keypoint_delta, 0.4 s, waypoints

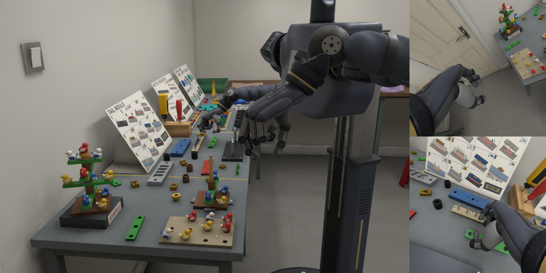R 4 509 1591, -6 93 -35, -99 0 17, 18, tips 16 23 106, 17 69 107, 7 44 74, -10 40 66, -21 39 59. L 111 242 640, 0 100 0, 100 0 1, 28, tips 14 -25 125, 23 -68 125, 6 -68 125, -10 -40 66, -21 -39 60. Base. Camera 1374, -1 31 95, 100 3 0

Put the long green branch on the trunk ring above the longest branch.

R519525554504498494495499496t501500500i500502500m500500501r500500501l500500501 L500500500504500500495500500t500500500i501500501m500501500r500500500l499500499 B500500500
